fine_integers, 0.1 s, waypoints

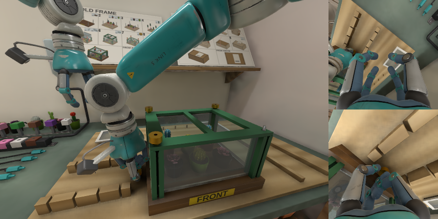R 408 -3 869, 4 -15 -99, 100 5 3, 24, tips 0 -17 124, -17 0 79, 0 21 125, 10 0 104. L 516 136 1042, 0 0 -100, 20 98 0, 35, tips 0 24 123, 24 0 123, 0 -25 123, -24 0 123. Base. Camera 168 -21 1109, 93 -22 -29, -23 -97 0
40812,-293,86904,20689,21787,-1287,2431,0,-1676,12360,-1705,0,7921,0,2095,12491,997,0,10379,51592,13580,104162,3092,31260,-4,3522,0,2392,12317,2405,0,12314,0,-2470,12291,-2404,0,12320,0,0,0

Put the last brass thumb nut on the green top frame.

40822,-293,86909,20730,21724,-1264,614,0,-1535,12305,-1764,0,7906,0,1395,12391,1227,0,10177,51612,13603,104133,2986,31271,-17,3561,0,2362,12226,2435,0,12264,0,-2459,12295,-2438,0,12331,21,4,-6
